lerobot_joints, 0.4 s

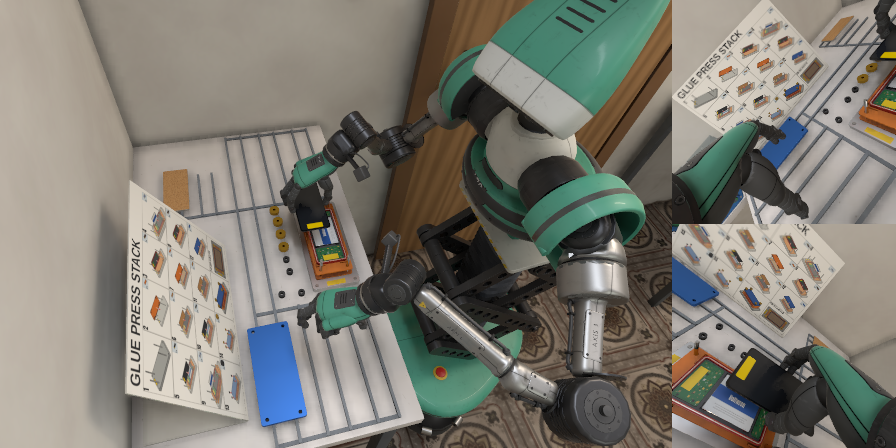R joints 33 19 -24 129 11 -108 32, 476 -124 108, 1 0 -100, 100 0 1, 65, tips 15 7 124, 24 87 125, 6 87 125, -10 42 56, -22 41 51. L joints 59 64 -46 124 59 -73 34, 496 191 119, -1 0 -100, -95 32 1, 96, tips 15 9 124, 24 -102 125, 7 -102 125, -10 -40 66, -21 -39 60. Torso joints 209. Base. Camera 647 577 948, -20 -59 -78, -97 25 6
{"right_j1.pos": 32.9, "right_j2.pos": 18.8, "right_j3.pos": -23.9, "right_j4.pos": 129.0, "right_j5.pos": 11.3, "right_j6.pos": -107.6, "right_j7.pos": 32.0, "right_grip.pos": 68, "right_thumb_x.pos": 14.7, "right_thumb_y.pos": 6.9, "right_thumb_z.pos": 124.1, "right_index_x.pos": 23.8, "right_index_y.pos": 87.2, "right_index_z.pos": 125.4, "right_middle_x.pos": 6.1, "right_middle_y.pos": 87.4, "right_middle_z.pos": 125.1, "right_ring_x.pos": -10.4, "right_ring_y.pos": 42.4, "right_ring_z.pos": 56.0, "right_little_x.pos": -21.8, "right_little_y.pos": 41.5, "right_little_z.pos": 51.1, "left_j1.pos": 58.7, "left_j2.pos": 63.5, "left_j3.pos": -46.3, "left_j4.pos": 123.7, "left_j5.pos": 59.1, "left_j6.pos": -73.2, "left_j7.pos": 34.1, "left_grip.pos": 100, "left_thumb_x.pos": 15.3, "left_thumb_y.pos": 8.9, "left_thumb_z.pos": 124.0, "left_index_x.pos": 24.2, "left_index_y.pos": -102.1, "left_index_z.pos": 125.5, "left_middle_x.pos": 6.6, "left_middle_y.pos": -102.4, "left_middle_z.pos": 125.5, "left_ring_x.pos": -10.2, "left_ring_y.pos": -40.1, "left_ring_z.pos": 65.7, "left_little_x.pos": -21.2, "left_little_y.pos": -38.8, "left_little_z.pos": 59.8, "t1.pos": 208.6, "forward.pos": 0.0, "left.pos": 0.0, "turn_left.pos": 0.0}

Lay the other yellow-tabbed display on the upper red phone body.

{"right_j1.pos": 30.4, "right_j2.pos": 15.8, "right_j3.pos": -33.8, "right_j4.pos": 130.7, "right_j5.pos": 3.6, "right_j6.pos": -107.8, "right_j7.pos": 38.0, "right_grip.pos": 53, "right_thumb_x.pos": 15.9, "right_thumb_y.pos": 20.8, "right_thumb_z.pos": 123.6, "right_index_x.pos": 23.7, "right_index_y.pos": 80.3, "right_index_z.pos": 125.4, "right_middle_x.pos": 5.7, "right_middle_y.pos": 80.6, "right_middle_z.pos": 124.8, "right_ring_x.pos": -10.2, "right_ring_y.pos": 42.4, "right_ring_z.pos": 56.0, "right_little_x.pos": -21.4, "right_little_y.pos": 41.5, "right_little_z.pos": 51.1, "left_j1.pos": 58.7, "left_j2.pos": 63.5, "left_j3.pos": -46.4, "left_j4.pos": 123.7, "left_j5.pos": 59.0, "left_j6.pos": -73.3, "left_j7.pos": 34.1, "left_grip.pos": 100, "left_thumb_x.pos": 15.4, "left_thumb_y.pos": 9.0, "left_thumb_z.pos": 124.2, "left_index_x.pos": 24.0, "left_index_y.pos": -101.2, "left_index_z.pos": 125.5, "left_middle_x.pos": 6.6, "left_middle_y.pos": -102.5, "left_middle_z.pos": 125.5, "left_ring_x.pos": -10.3, "left_ring_y.pos": -40.0, "left_ring_z.pos": 65.7, "left_little_x.pos": -20.9, "left_little_y.pos": -38.9, "left_little_z.pos": 59.9, "t1.pos": 208.6, "forward.pos": 0.0, "left.pos": 0.1, "turn_left.pos": 0.0}
